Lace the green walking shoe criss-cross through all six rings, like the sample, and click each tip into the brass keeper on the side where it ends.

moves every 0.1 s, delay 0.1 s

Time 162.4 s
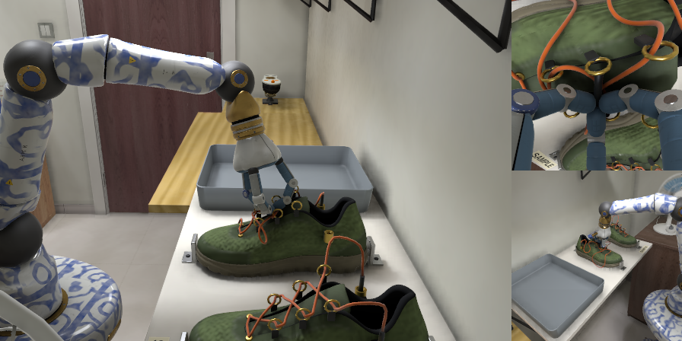C522 R514597435528593477564464432004t500490633i509506633m492504632e417531431

R502498507506499499500
R503498507507498498500
R503497508509497498500e497500493
R502496507509497498500
R502496505508498498500
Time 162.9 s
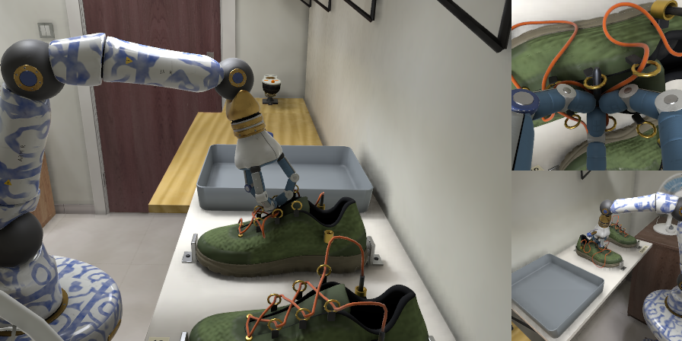C522 R516596439532594490566471430004t500490633i509506633m492504632e416531429

R501497505507498499500
R500498503505498499500
hold
hold
Ri498498499
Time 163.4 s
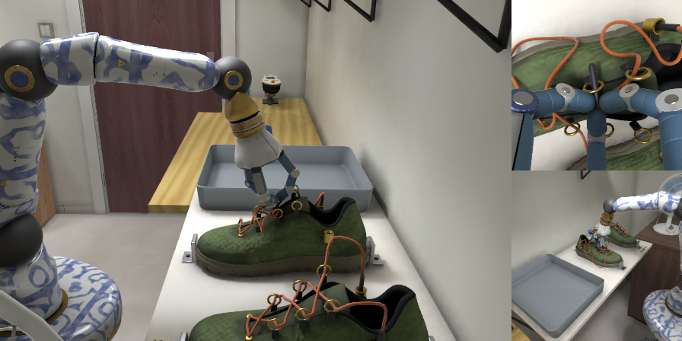C522 R516595441534594499567475430005t500489634i509506633m492504632e414530428

Rt500500499i500499499m499501500
Rt500497499i502500499m496502500
Rt500496499i504501499m495503500
Rt500496499
Rt500496500
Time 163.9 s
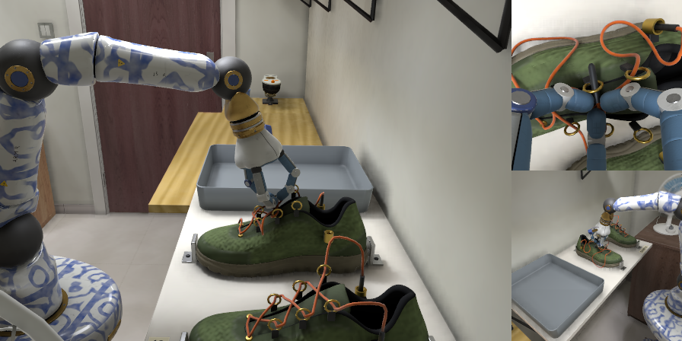C522 R516595441534594499567475430012t500486632i512507632m488507632e414530428

hold
R500498501t500497501m499501500
R500496501t500498501
R500493502
R499490503t500501500
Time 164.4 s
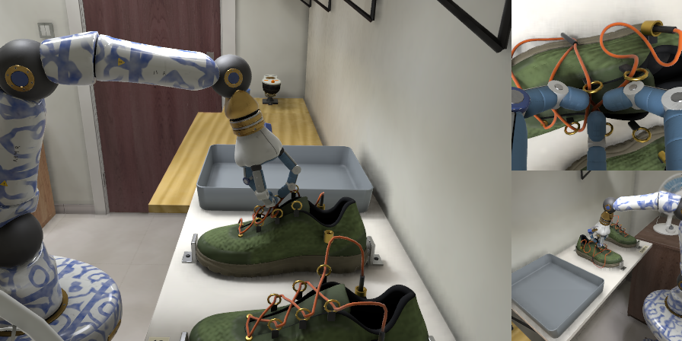C522 R516593442534594499567475430016t500483633i513507632m487508632e414530428

R499489504
R499490505
R499493504t500501500
R499496503
R499498502
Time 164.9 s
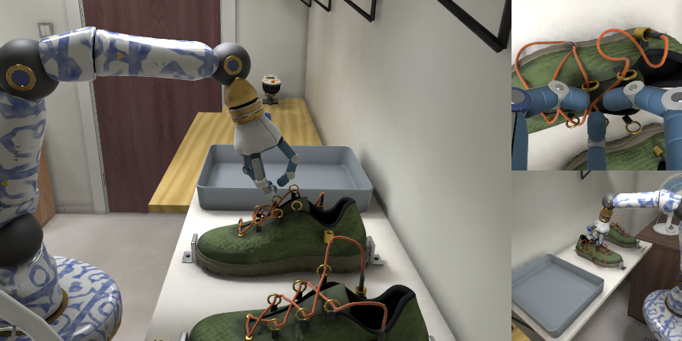C522 R515589444534594499567475430015t500485633i513507632m487508632e414530429

hold
hold
R501499500496496503500
R501498502491492506500t500502499i497499499m503498499
R501499504489490507500t500501500i499500500m501499500
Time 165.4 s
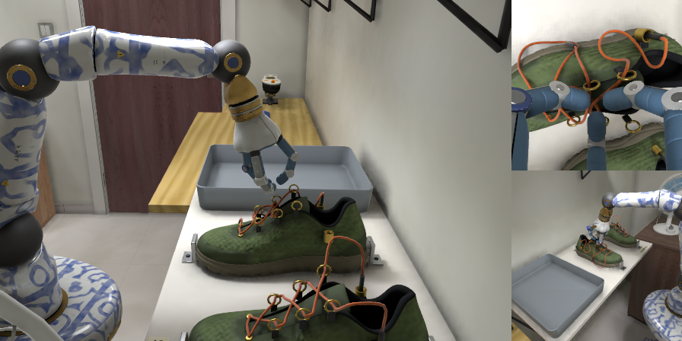C522 R515589444530595495572474435014t500485632i513507632m487507632e417531429

R501499506488489507500t500502499i498499499m502499499
R501500507488488508500t500499501i501500501m500500501
R501502507487488508500t500500501i500500501
R501503507487488508500
R501503507487488508500
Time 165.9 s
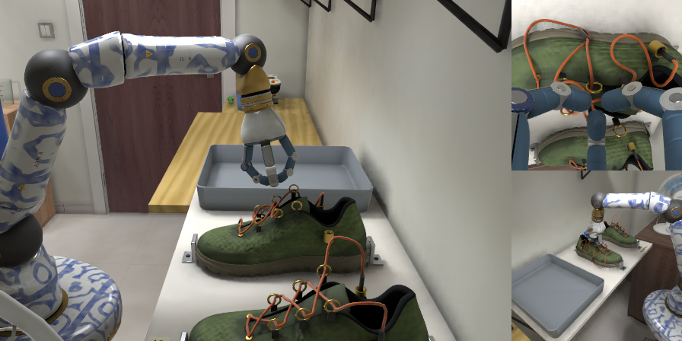C522 R516589447519596478588473460012t500486633i512507633m488507633e427536432

R501504507488488508500
R501505507487488508500
R500505506487488508500
R500506505488488508500
R501506505488488508500
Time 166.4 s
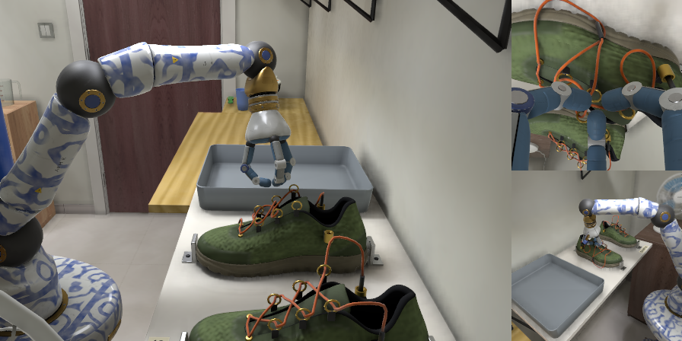C522 R516591450513591462597480484012t500486633i512507633m488507633e436541438

R501506505487488508500
R501506506487488508500
R500506505488488507500
R500506504487487507500
R500507504487488508500
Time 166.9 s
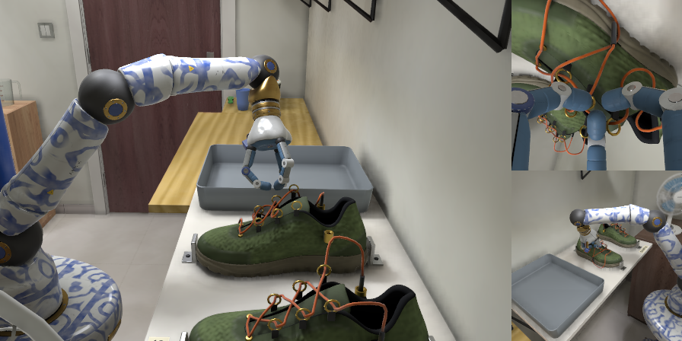C522 R516594452511582444599494510012t500486633i512507633m488507633e440545444

R500507505488488508500
R500507504488488508500
R500507503487488508500
R500507504487488508500
R500506503488488508500
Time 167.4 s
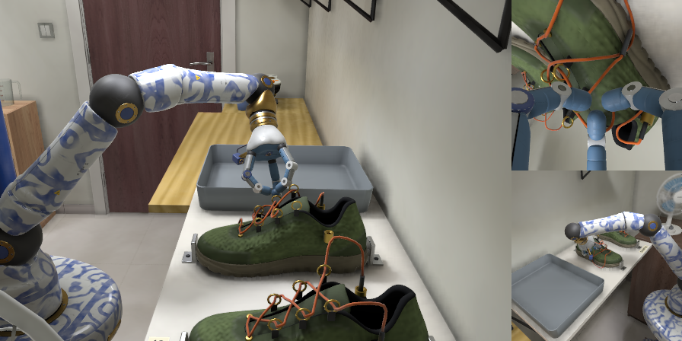C522 R516598455515567427593516534012t500486633i512507633m488507633e443548449

R500506502488488507500
R500505501489489507500e502502502
R500504500490490506500
R500502499494494503500
hold
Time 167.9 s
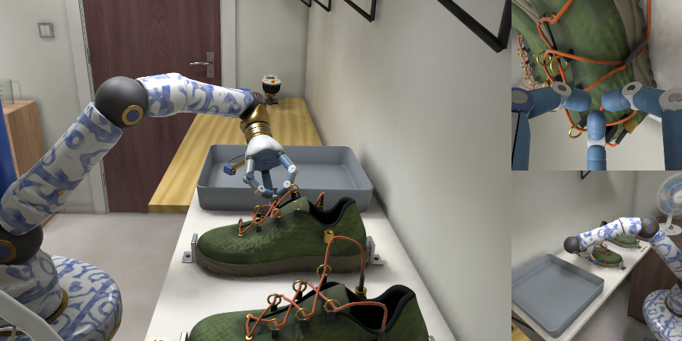C522 R516600455523555419583533546012t500486633i512507633m488507633e443548451

hold
hold
R500503497
R500506493499500499500
R500507490
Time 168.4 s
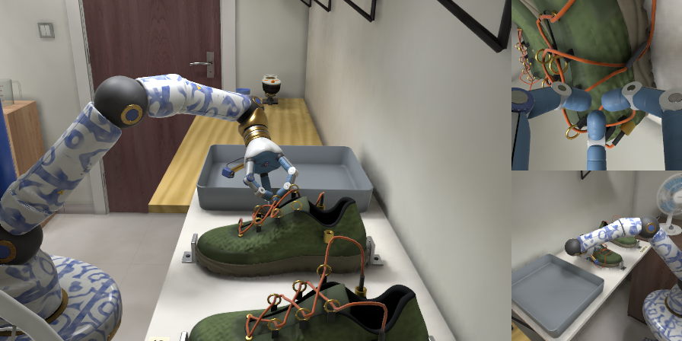C522 R516602453523554419583533545012t500486633i512507633m488507633e443548450

R500508490499500499500
R501508490499500499500
R501507490499500499500
R502505492
R501503495
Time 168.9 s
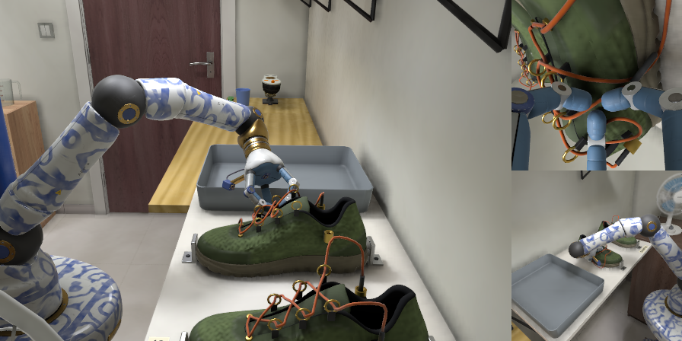C522 R517605448524552418583532545012t500486633i512507632m488507633e443547448

hold
hold
Rt500503500i498499501m502499501
Rt500505500i497498501m504498501
R501501497t500505500i496498501
Rt500505499i501500500m504498500
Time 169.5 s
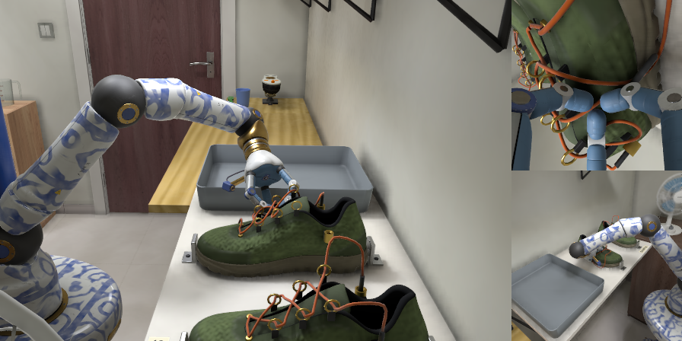C522 R517606449524552418583532545006t500490633i510506632m491505633e443548448

Rt500505499i501501500m505498500
Rt500505500m505497500
Rt500505500m500499500
Rt500504499
Rt500509493i490494493m511492491
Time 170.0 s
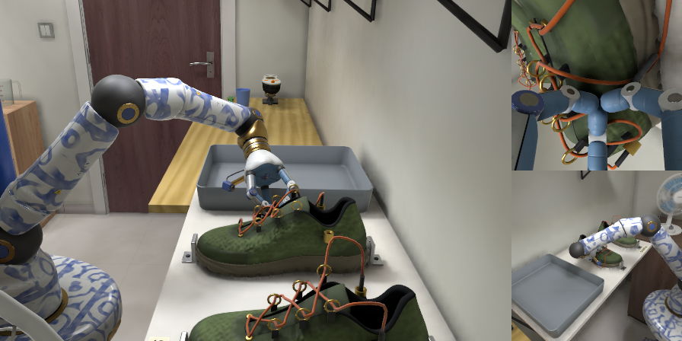C522 R517605449524552418583532545003t500494634i511507632m493506633e443547448

Rt500515487i481488484m520487481
Rt500520481i476486476m525484472
Rt500519483i479488479m524484474
hold
hold
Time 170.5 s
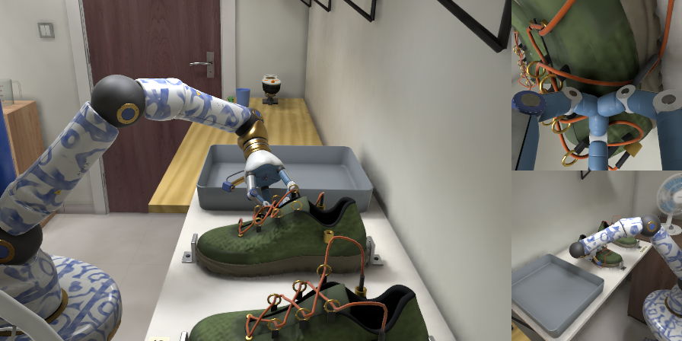C522 R517605448524552418583532545000t500496632i507504630m494505632e443547448

hold
hold
hold
R501500499
R500498500
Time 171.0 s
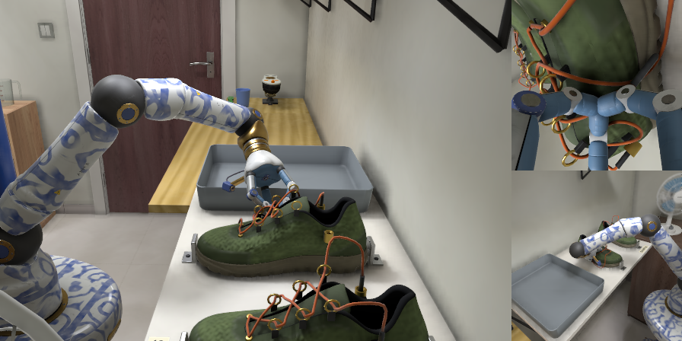C522 R517605448524552418583532545000t500496632i507504630m494505632e443547448

R499495502i479488478
R498492505501500500500
R498492509504496501500t500519483
R499493511508493502500
R500494510512491504500
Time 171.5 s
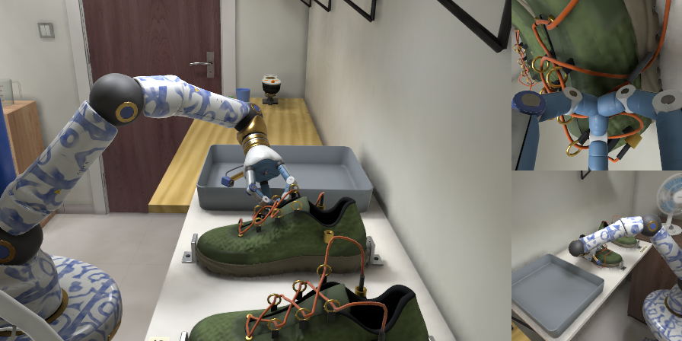C522 R516602452527558423580531551000t500496632i507504631m494506632e440545447

R501495510513490504500i479487477m525483473
R502497510513489504500
R502498511514489504500
R502498511514489504500t500520482
R503499511514489504500
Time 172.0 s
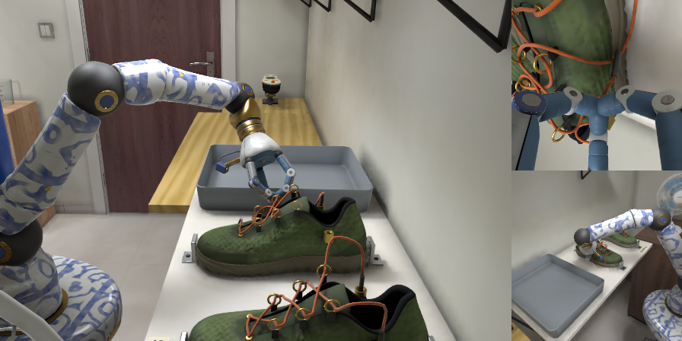C522 R518601458535577446566521572000t500496632i506505631m495505632e434539441

R504500510514489504500
R504500510513489504500i479487476
R503500510513489504500e497498484
R504501510513489504500
R504501507513490504500
